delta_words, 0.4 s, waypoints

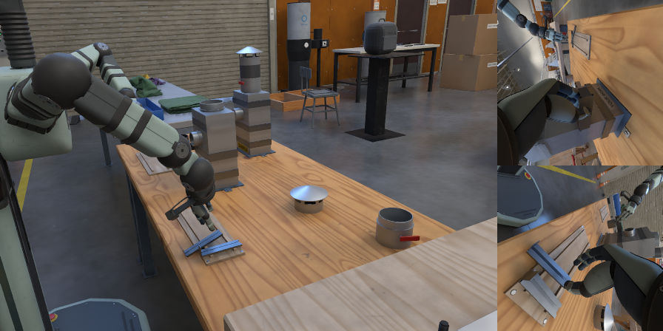R -120 449 829, 29 95 15, -45 0 89, 32, tips 13 17 104, 20 61 106, 5 62 105, -8 34 55. L -281 398 1291, 63 75 23, -41 7 91, 0, tips 13 -33 105, 20 -45 106, 5 -46 105, -8 -36 47. Base. Camera 521, -1 34 94, 100 4 0

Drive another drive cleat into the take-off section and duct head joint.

R right 0t500500500m500500500r500500500 L right 5 up 1 away 2 tipaway 0 close 1t501489496i499506498m499505497r500500500 B500500500
